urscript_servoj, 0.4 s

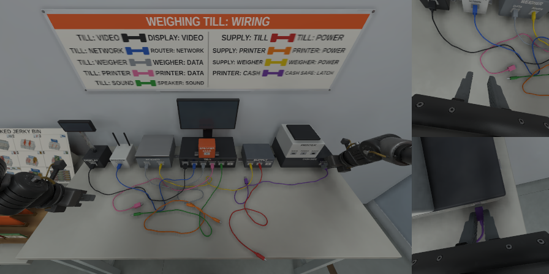R joints 84 55 -123 58 -30 11 -75, 620 -600 45, 40 0 -92, 0 -100 0, 14. L joints 107 80 -125 134 -54 -26 -56, 407 424 151, 41 -7 -91, -17 -99 0, 30. Torso joints 784. Base. Head 0 42. Camera 132 0 687, 74 0 -67, 0 -100 0
servoj([1.4588, 0.9531, -2.1544, 1.0164, -0.5315, 0.1898, -1.3003]) # right
rq_move(223) # right
servoj([1.8664, 1.4044, -2.1887, 2.3304, -0.9393, -0.4556, -0.9726]) # left
rq_move(186) # left
set_torso([0.784])
set_base([0.000, 0.000, 0.0000])
set_head([-0.0002, 0.7372])

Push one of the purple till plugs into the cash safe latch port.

servoj([1.4375, 0.8981, -2.1518, 0.9209, -0.5231, 0.2309, -1.3029]) # right
rq_move(255) # right
servoj([1.8643, 1.3962, -2.1891, 2.3245, -0.9374, -0.4538, -0.9699]) # left
set_base([0.000, 0.000, -0.0006])
